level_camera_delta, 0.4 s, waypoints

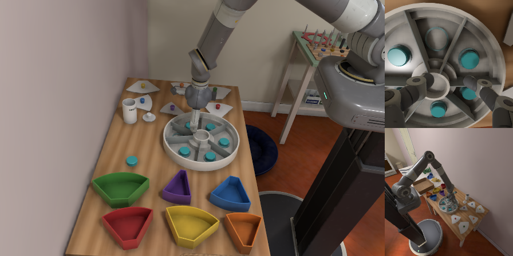R 75 729 894, 0 100 4, 13 -4 99, 49, tips 0 -37 176, 30 124 157, 0 35 179, -30 124 157. Camera 812, 6 65 76, 100 -9 0

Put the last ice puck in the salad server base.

R367502406500472500499t500500500i500500500m500500500r500499501
